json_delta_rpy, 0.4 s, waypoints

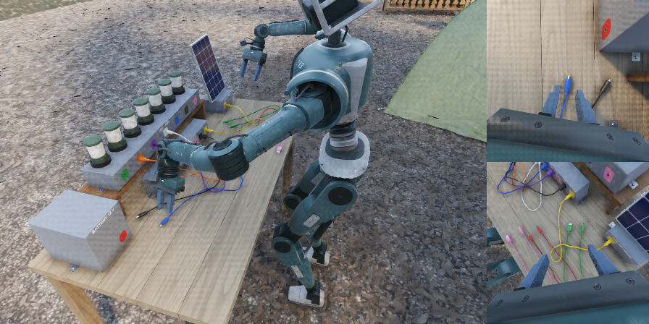R 417 -310 227, 20 43 -88, 91 -42 0, 75. L 489 434 57, 9 37 -93, 97 -23 0, 30. Base. Camera -26 1058 813, 27 -75 -61, -95 -31 -5

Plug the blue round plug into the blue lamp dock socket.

{"right": {"position": {"x": 0.0, "y": -0.2, "z": 0.0}}, "left": {"position": {"x": 2.0, "y": 6.9, "z": -45.8}, "rotation": {"roll": 0.0, "pitch": 0.0, "yaw": 0.5}}, "base": {"forward": -0.1, "left": 0.0, "turn_left": 0.0}}
